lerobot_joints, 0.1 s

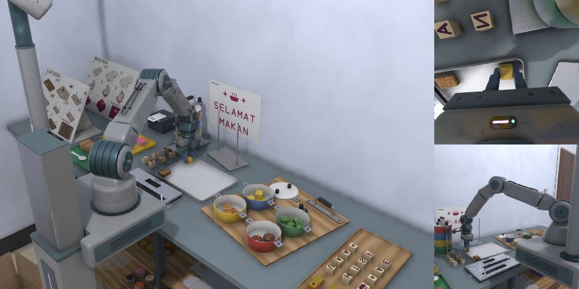R joints -27 65 -6 75 8 41 -66, 625 249 23, 0 0 -100, 100 -9 0, 29. Torso joints 607. Base. Camera -634 -1107 1091, 64 60 -47, 69 -73 1
{"j1.pos": -27.2, "j2.pos": 64.7, "j3.pos": -5.8, "j4.pos": 74.6, "j5.pos": 7.7, "j6.pos": 40.9, "j7.pos": -65.7, "grip.pos": 26, "t1.pos": 607.1, "forward.pos": 0.0, "left.pos": 0.0, "turn_left.pos": 0.0}

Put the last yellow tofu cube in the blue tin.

{"j1.pos": -27.3, "j2.pos": 63.9, "j3.pos": -5.8, "j4.pos": 75.0, "j5.pos": 7.7, "j6.pos": 41.2, "j7.pos": -65.7, "grip.pos": 26, "t1.pos": 607.3, "forward.pos": 0.0, "left.pos": 0.0, "turn_left.pos": 0.0}
